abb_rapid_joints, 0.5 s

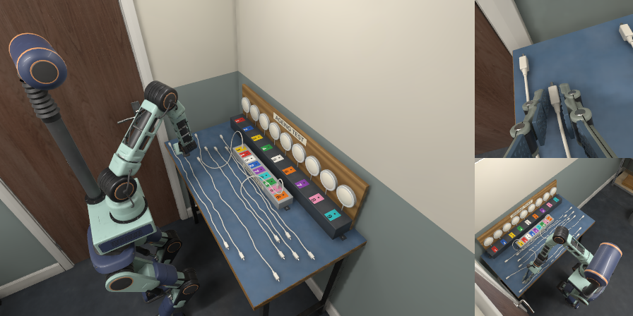R joints -18 41 12 126 107 38 14, 364 399 22, 1 78 -63, 100 -2 -1, 18. Torso joints 304. Base. Camera 117 -855 1024, 32 67 -66, 89 -46 -4
MoveAbsJ [-17.9,41.4,12.2,125.5,107.2,38.2,14.2], vmax, fine, tool0;
g_MoveTo 17.7;
Set_torso [304.2];
Set_base [0.0,0.0,0.0];

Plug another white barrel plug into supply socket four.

MoveAbsJ [-18.0,41.6,12.2,125.5,107.6,38.2,13.8], vmax, fine, tool0;
g_MoveTo 0.0;
